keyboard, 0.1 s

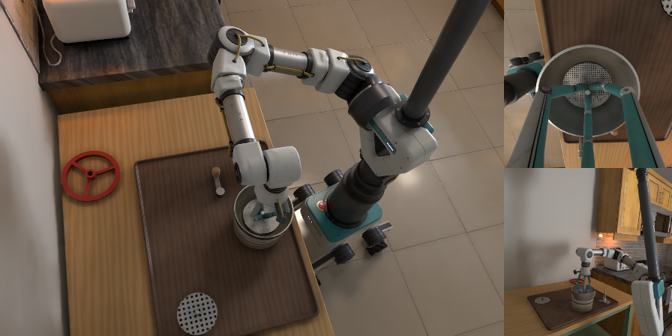R 142 1059 412, -2 100 -1, -96 -1 28, 6, tips 0 -9 199, 7 4 199, -10 6 199. Camera 1163, 9 88 46, 99 -11 0

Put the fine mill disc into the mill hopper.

> f5 x6
